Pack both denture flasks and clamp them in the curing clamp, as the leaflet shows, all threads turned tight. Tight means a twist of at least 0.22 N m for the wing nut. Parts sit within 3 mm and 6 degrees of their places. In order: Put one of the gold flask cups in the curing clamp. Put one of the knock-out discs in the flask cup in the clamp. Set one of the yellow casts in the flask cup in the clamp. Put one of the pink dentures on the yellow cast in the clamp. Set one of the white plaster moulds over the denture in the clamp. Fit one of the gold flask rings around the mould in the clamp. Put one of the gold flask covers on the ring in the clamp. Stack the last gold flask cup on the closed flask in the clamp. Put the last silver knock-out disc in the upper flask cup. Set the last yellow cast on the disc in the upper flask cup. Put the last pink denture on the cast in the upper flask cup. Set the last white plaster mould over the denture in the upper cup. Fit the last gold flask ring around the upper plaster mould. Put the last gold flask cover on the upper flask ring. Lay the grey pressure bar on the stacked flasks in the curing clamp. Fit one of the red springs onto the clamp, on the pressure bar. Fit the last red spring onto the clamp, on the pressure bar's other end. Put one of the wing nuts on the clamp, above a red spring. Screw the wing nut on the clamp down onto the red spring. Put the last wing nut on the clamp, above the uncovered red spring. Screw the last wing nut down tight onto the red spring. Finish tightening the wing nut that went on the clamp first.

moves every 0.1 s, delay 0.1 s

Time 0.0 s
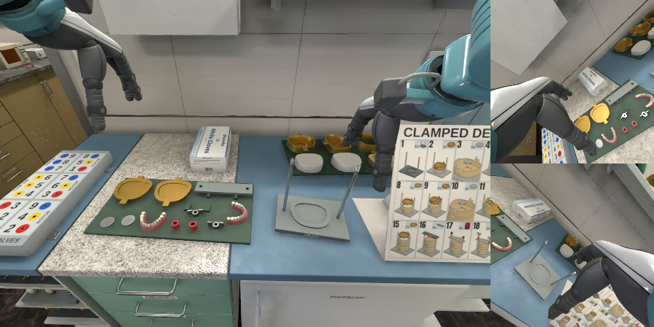C538 R549552321500600500503500600096t515488623i521606624m504606625e615527275 L448535335500600500497500400096t515512623i521394624m504394625e389520281 E502537

hold
B501499497
B503498489
B507495478
B510492467
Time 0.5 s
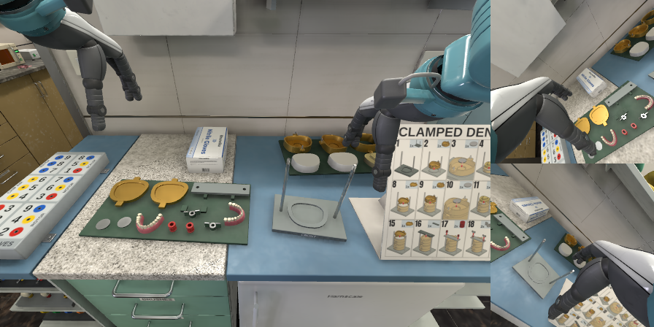C538 R549552321500600500503500600096t515488623i521606624m504606625e614527276 L448535335500600500497500400096t515512623i521394624m504394625e388520280 E502537

B513489457
B516488448
B518486441
B520484434
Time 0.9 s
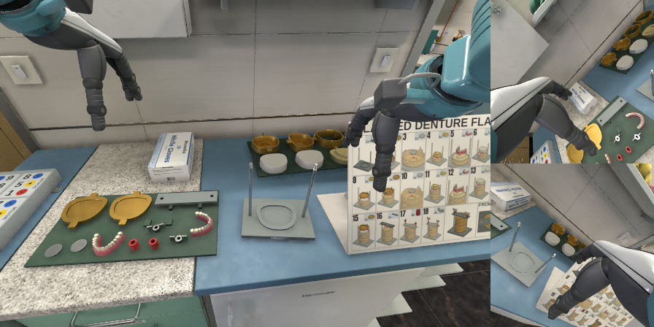C538 R549552321500600500503500600096t515488623i521606624m504606625e613527277 L448535335500600500497500400096t515512623i521394624m504394625e387520278 E502537

B521482429
B522481425
B523481422
B523481422
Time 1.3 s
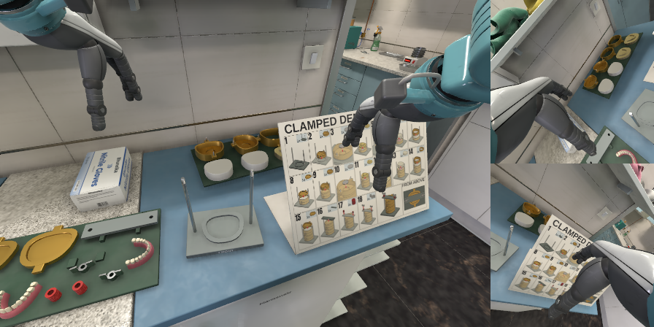C538 R549553321500600500503500600096t515488623i521606624m504606625e612527277 L448535335500600500497500400096t515512623i521394624m504394625e386520276 E502537

B522481423
B522481426
B521483430
B519484435
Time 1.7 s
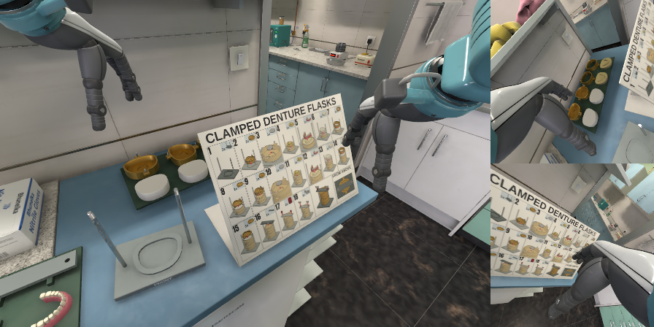C538 R549553321500600500503500600096t515488623i521606624m504606625e612527277 L448535335500600500497500400096t515512623i521394624m504394625e386520277 E502537

B517486442
B515488451
B512491460
B509493469
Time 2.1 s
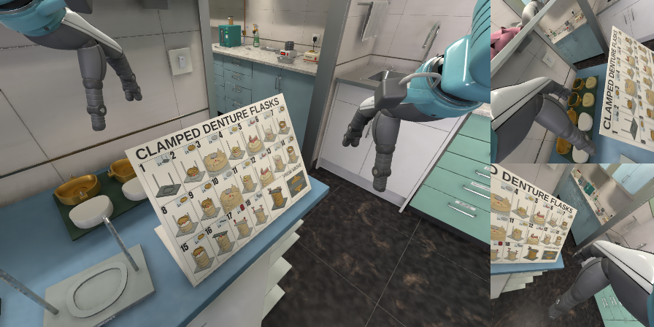C538 R549553321500600500503500600096t515488623i521606624m504606625e613527276 L448535335500600500497500400096t515512623i521394624m504394625e387520279 E502537

B506495480
B503498491
hold
hold
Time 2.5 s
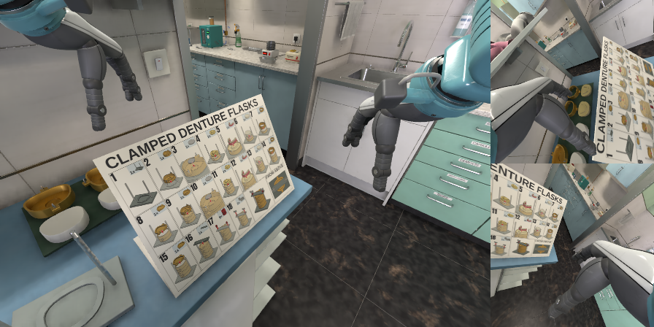C538 R549553321500600500503500600096t515488623i521606624m504606625e614527275 L448535335500600500497500400096t515512623i521394624m504394625e388520281 E502537

hold
hold
hold
hold
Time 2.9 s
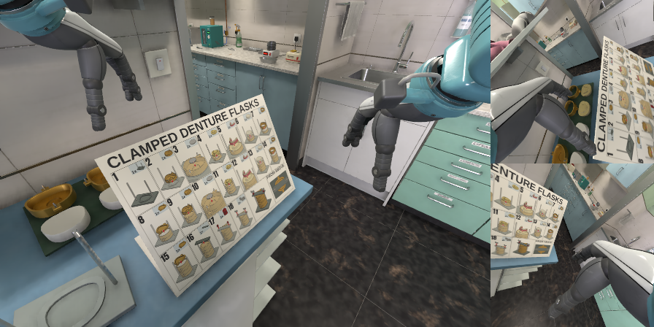C538 R549553321500600500503500600096t515488623i521606624m504606625e615527275 L448535335500600500497500400096t515512623i521394624m504394625e389520281 E502537

Li501500500m501500500
Li502500500
Li502500500m502500500
hold
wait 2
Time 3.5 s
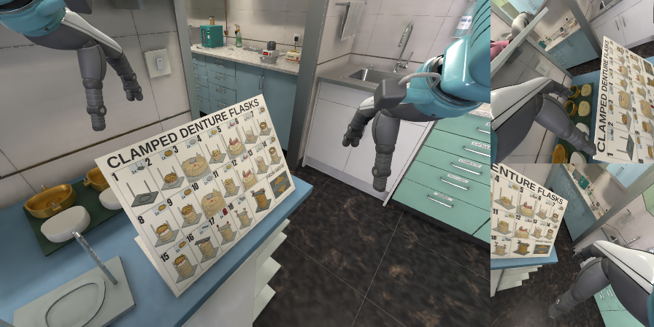C538 R549552321500600500503500600096t515488623i521606624m504606625e615527275 L448535335500600500497500400096t515512623i523394624m506394625e389520281 E502537

hold
R512495491 L487507503500496500500
R524490482 L473515506500492500500
R534486475 L461522507500487500500
R540485471 L456525508500484500500
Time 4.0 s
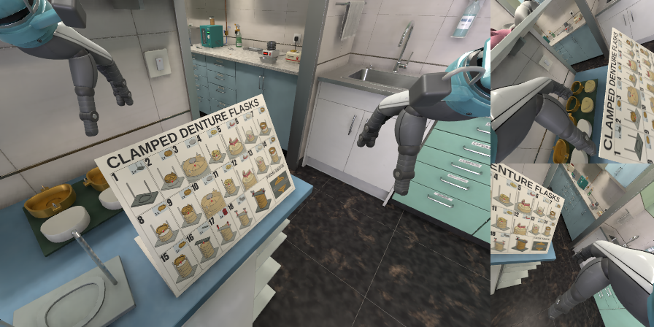C538 R555550316500600500503500600096t515488623i521606624m504606625e619527271 L440539337500600500505500400096t515512623i523394624m506394625e386522279 E502537

R543484470 L454526510500483500500
R543484470 L455525510500482500500
R542484470 L456525509500481501500
R542483469 L457525509500481501500e490509486
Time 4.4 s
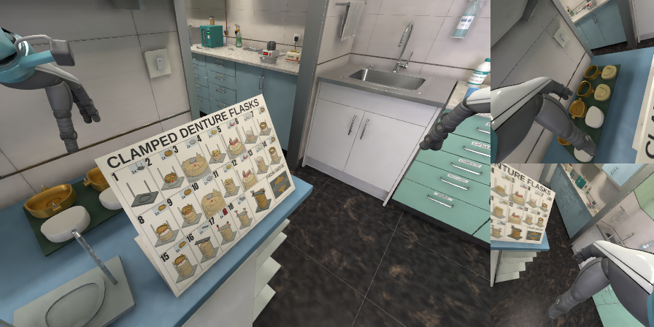C538 R573543304500600500503500600096t515488623i521606624m504606625e629530253 L421550341500600500530500405096t515512623i523394624m506394625e379529273 E502537

R542483469 L458524509500482500500
R542484470 L458523509500482500500
R542484470 L458523509500481500500
R542484470 L459523509500481501500
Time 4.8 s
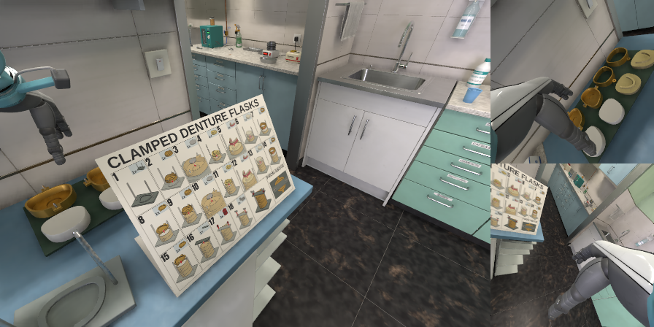C538 R591536291500600500503500600096t515488623i521606624m504606625e634534235 L403560345500600500555499416096t515512623i523394624m506394625e375534268 E502537

R542484470 L459523508500481501500
R541484471 L460523508501482501500
R535487475 L463522508501484500500
R529490480e498504486 L467521507500485500500
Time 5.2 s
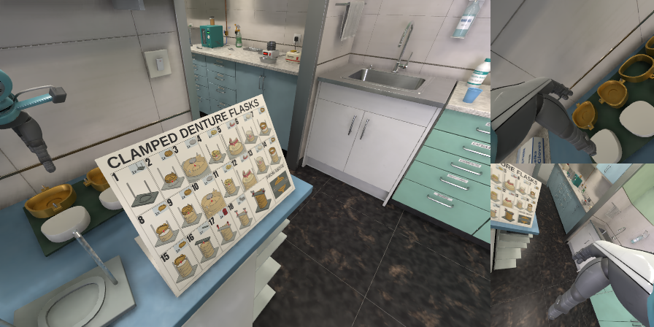C538 R608529278499600500503500600096t515488623i521606624m504606625e635539222 L386570348500600500575500434096t515512623i523394624m506394625e374537267 E502537

R524492484e498499483 L469523507500486500500e501503503
R517496488e498499483 L468530507500485501500
R510500492e498499486 L468537506500484501500
R505501496 L475541505500485501500
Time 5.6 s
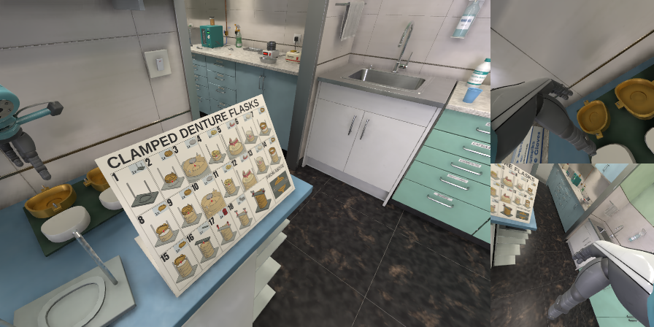C538 R617527272500600500503500600096t515488623i521606624m504606625e635539216 L372582351500600499588499452096t515512623i523394624m506394625e374540268 E502537

L484538504501488500500
L493530502501492500500
L498519501
L500508500500498500500
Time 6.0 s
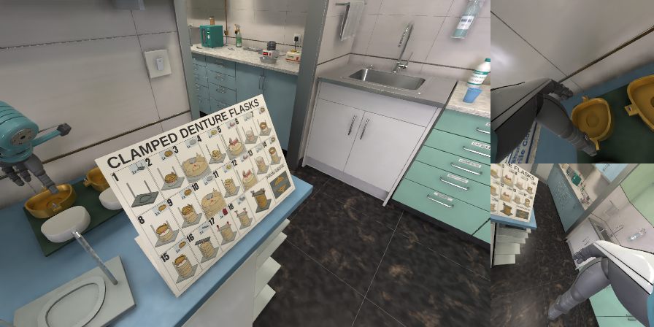C538 R618527271500600500503500600096t515488623i521606624m504606625e634540213 L366596352500600500594500466096t515512623i523394624m506394625e376545271 E502537

L500502500
L500500500500500500500
R500500501500499500500
hold
R500500500
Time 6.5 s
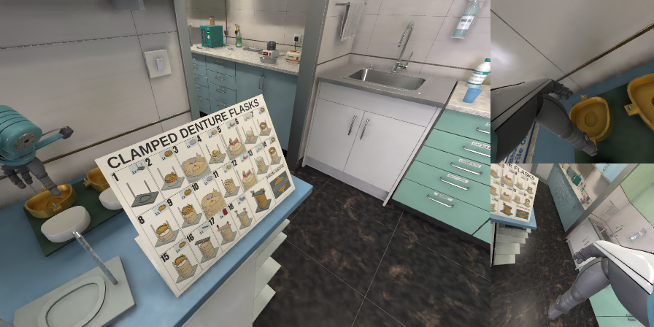C538 R618527271500600500503500600096t515488623i521606624m504606625e634540214 L366597353500600500594500467096t515512623i523394624m506394625e377545272 E502537

hold
hold
L501508500
L501515500
L501520500
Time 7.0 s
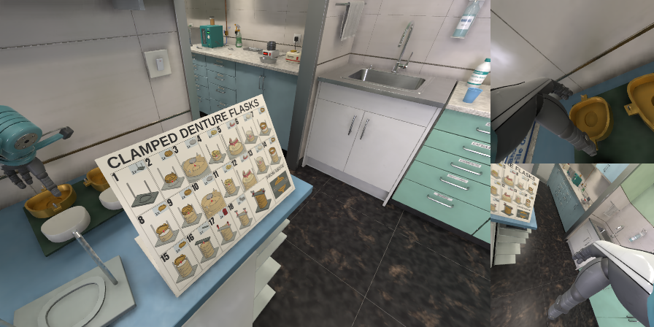C538 R618527271500600500502500600096t515488623i521606624m504606625e634540214 L366598353500600500594500467096t515512623i523394624m506394625e377546272 E502537

L500520500
L500517500
L500512500
L500506500
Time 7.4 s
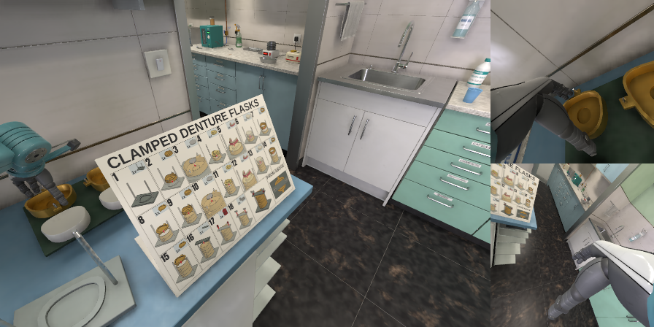C538 R618527271500600500502500600096t515488623i521606624m504606625e634540214 L366606352500600500594500467096t515512623i523394624m506394625e377549272 E502537

hold
L500500500500499500500
hold
hold
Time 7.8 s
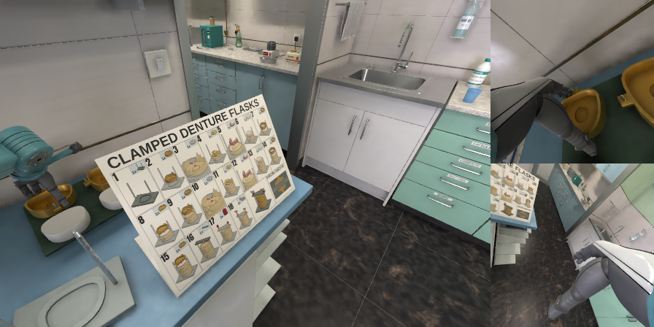C538 R618527271500600500502500600096t515488623i521606624m504606625e634540214 L366608353500600500595500468096t515512623i523394624m506394625e377549272 E502537

Lt500498501i501506501m500503500
Lt500496501i501508501m500505500
Lt500495501i500507501m500505500
Lt500494501i500506500m500499500
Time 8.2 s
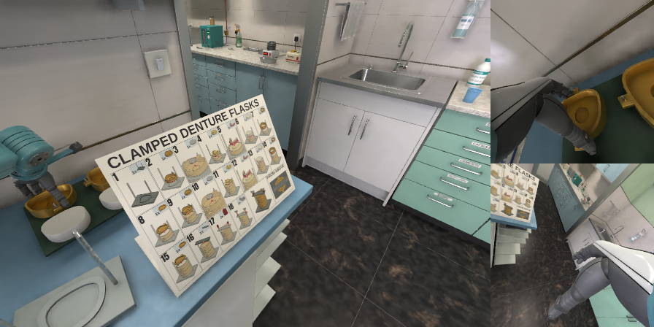C538 R618527271500600500502500600096t515488623i521606624m504606625e634540214 L366608353500600500595500468096t515510624i524400625m506396625e377549273 E502537

Lt500495500i500506500m500498500
Lt500498501i500501500m500501500
Lt500490503i500505501m500508500
Lt500478504i499512502m500514501
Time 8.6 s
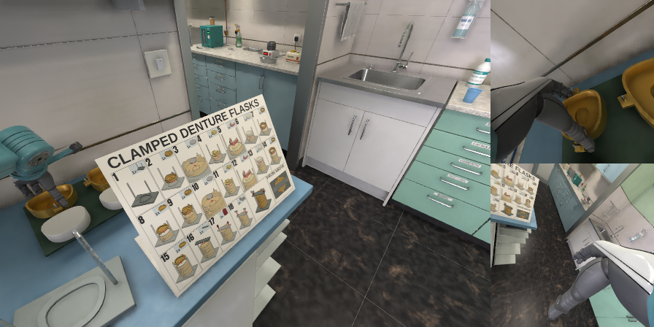C538 R618527271500600500502500600096t515488623i521606624m504606625e634540214 L366608353500600500595500468092t515507624i524402625m506397625e377549273 E502537

Lt501469502i499518502m500517500
Lt501470502
Lt501470501i499517501
Lm499516500
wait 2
L500500499500500500500
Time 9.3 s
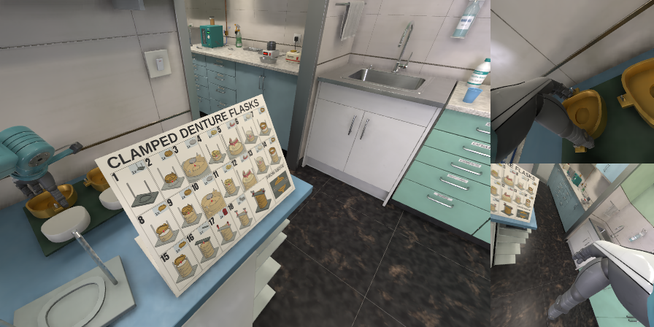C538 R618527271500600500502500600096t515488623i521606624m504606625e634540214 L366608353500600500595500468087t516504625i523404625m506400625e377549273 E502537

L500498500
L500493500
L501484500500501500500
L504474500500503500500
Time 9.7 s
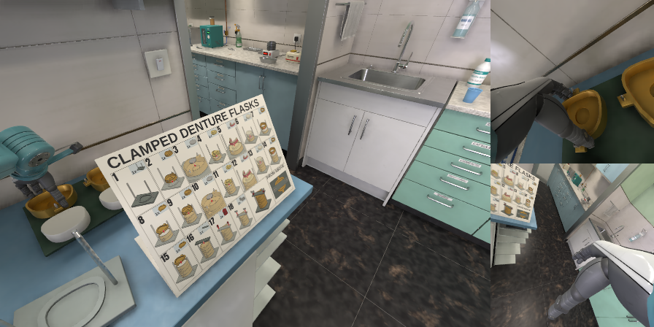C538 R618527271500600500502500600096t515488623i521606624m504606625e635540213 L367607352500600500595500468087t516504625i523404626m506400625e377549272 E502537

L514468499500506500500e497486497
L527464498500509500500
L536469498500510500500
L541477497501510500500
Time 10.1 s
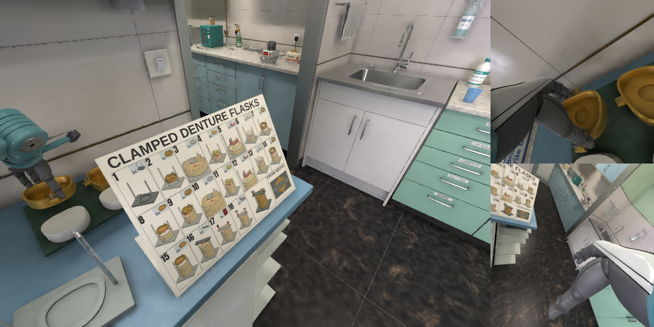C538 R618527271500600500502500600096t515488623i521606624m504606625e635540214 L372596352499600500592500460087t516504625i523404626m506400625e376545271 E502537

L536488497500508500500
L525496498500506499500
L513501499
L505500500t499471501m500515500
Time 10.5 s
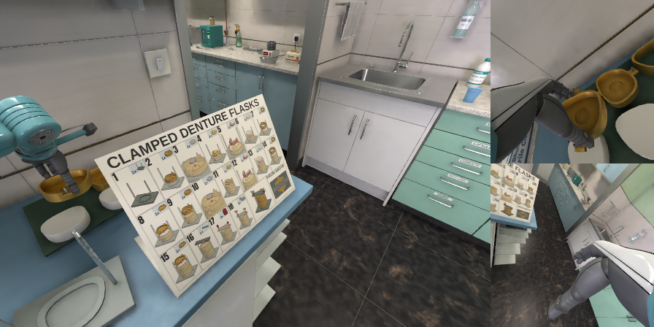C538 R618527271500600500502500600096t515488623i521606624m504606625e634540214 L385591351499600500587501450087t516504625i523404626m506400625e376543272 E502537

hold
hold
B500500501
B499497507
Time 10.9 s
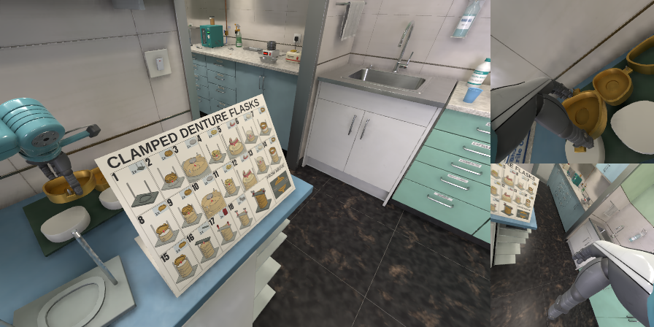C538 R618527271500600500502500600096t515488623i521606624m504606625e635540214 L388592351500600500586500449087t515504625i523404626m506400625e377544272 E502537

B497492518
B495487532
B493482544
B492477554
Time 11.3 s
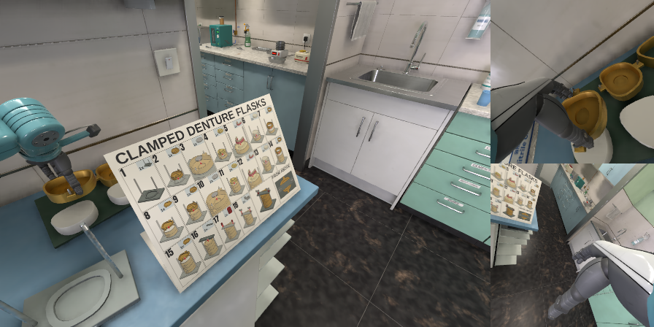C538 R618527271500600500502500600096t515488623i521606624m504606625e635540213 L388592351500600500586500449087t515504625i523404626m506400625e377544272 E502537

B491473562
B491470569
B490469573
B490468575
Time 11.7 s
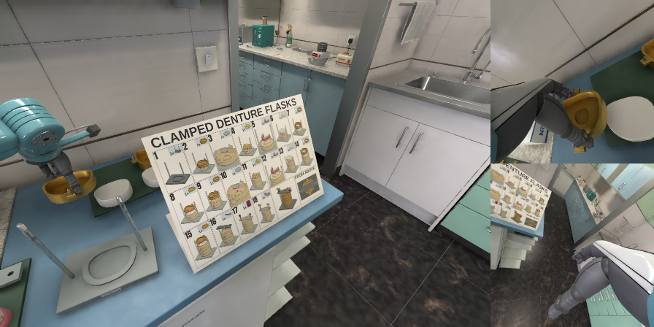C538 R618527271500600500502500600096t515488623i521606624m504606625e635540214 L388592351500600500586500449087t515504625i523404626m506400625e377544272 E502537

B490469573
B491470570
B492473564
B493476556
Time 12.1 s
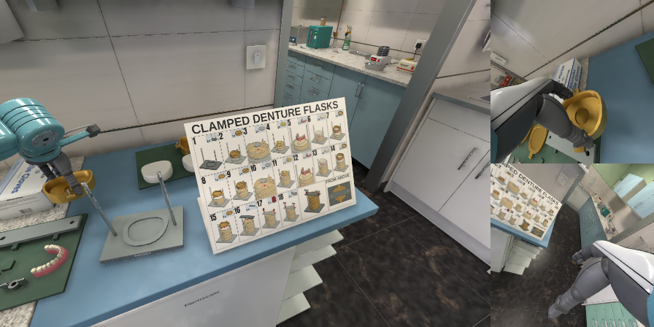C538 R618527271500600500502500600096t515488623i521606624m504606625e636540217 L388592351500600500586500449087t515504625i523405626m506400625e377544268 E502537

L500498500 B493480546
B495485535
B497491523
B499496510
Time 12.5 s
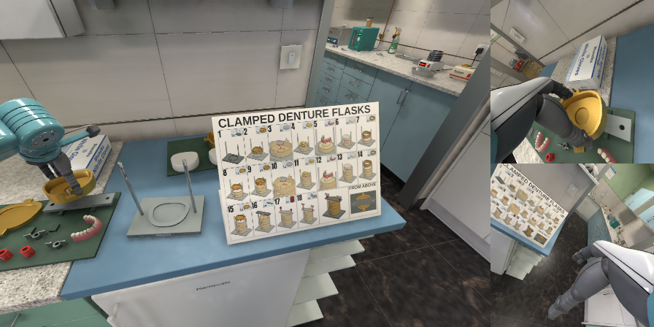C538 R618527271500600500502500600096t515488623i521606624m504606625e634540214 L387592351500600500586500449087t514504625i523405626m506400625e376544272 E502537

Lt502471502m500516500
hold
hold
hold
